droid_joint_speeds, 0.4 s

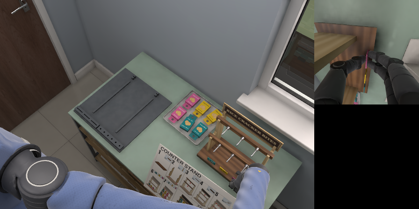R joints 74 75 -116 83 -36 9 -69, 635 -716 54, 20 18 -96, -97 20 -16, 1, tips 0 -12 177, 15 12 178, -15 12 178. Torso joints 904. Base. Camera 18 -694 1620, 43 31 -85, 52 -85 -4

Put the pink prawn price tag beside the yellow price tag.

[0.00, 0.00, 0.00, 0.00, 0.00, 0.00, 0.00, 0.91, 0.000, -0.018, -0.002, 0.000, 0.013, 0.000, 0.000, 0.013, 0.000, 0.000, 0.000, 0.000, 0.000]
